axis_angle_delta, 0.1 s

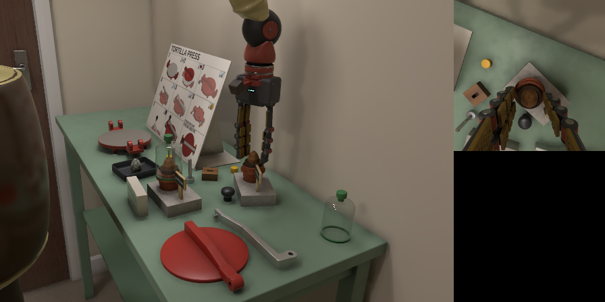R 563 -319 100, 0 0 -100, 0 -100 0, 46. Camera -172 -760 431, 76 54 -36, 59 -81 3

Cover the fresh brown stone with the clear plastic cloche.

position: 0.0 -0.2 1.5
